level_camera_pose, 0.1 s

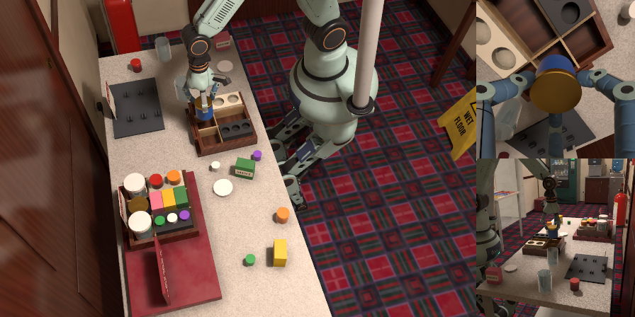R -120 1113 965, 2 100 -7, -76 -3 -65, 54, tips 0 -34 146, 30 17 146, -31 18 146. Base. Camera 1260, 0 83 55, 100 0 0
R470778491502600493424497435054t500500500i500500500m500500500 B500500500

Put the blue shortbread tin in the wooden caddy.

R470784490502600492425496434039t500513497i483491494m517492495
